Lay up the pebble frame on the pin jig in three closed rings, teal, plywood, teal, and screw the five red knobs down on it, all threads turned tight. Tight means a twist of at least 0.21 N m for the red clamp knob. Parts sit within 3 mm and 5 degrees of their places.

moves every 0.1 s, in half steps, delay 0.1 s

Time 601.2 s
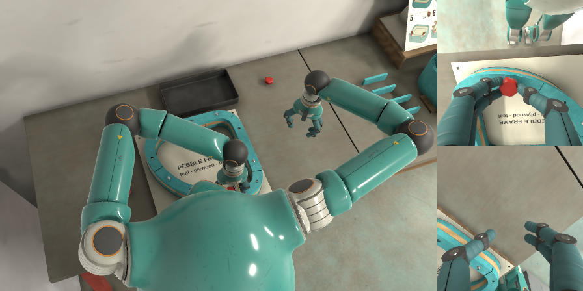C559 R579797445500600500592500462048t500467645i512532647m488532646e632725393 L521806393500600500401500488022t500519645i512481646m488481647e449731404

L500500500500524500500t500483493i500514495m500515495
Lt500486495i500511496m500512496
hold
Lt500489496i500508497m500509497
L500500500500498500500t500496499i500503499m500503499
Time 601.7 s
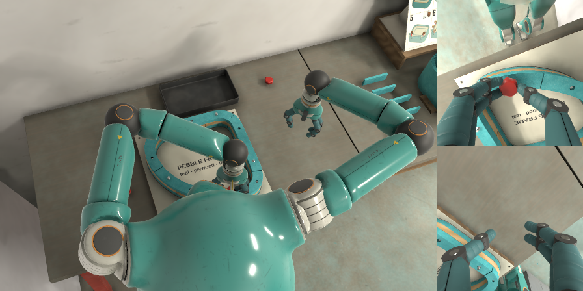C559 R579797445500600500592500462048t500467645i512532647m488532646e632725393 L521806393500600500400500507022t500520645i512481646m488480647e449731404

L500500500500494500500t500501500i500499500m500499500
L500500500500486500500t500502500i500498500m500498500
L500500500500472500500t500503500i500497500m500497500
L500500498500440500500t500504500i500496500m500497500
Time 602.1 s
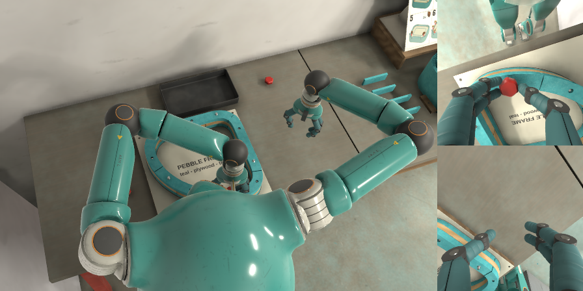C559 R579797445500600500592500462048t500467645i512532647m488532646e632725393 L521806393500600500400500499027t500522646i512478646m488478647e449731404

L500500498500408500500t500505500i500495500m500496500e502494498
L500500498498394500500i500497500
L502500498498392500500t500502500
L502502500498392500500
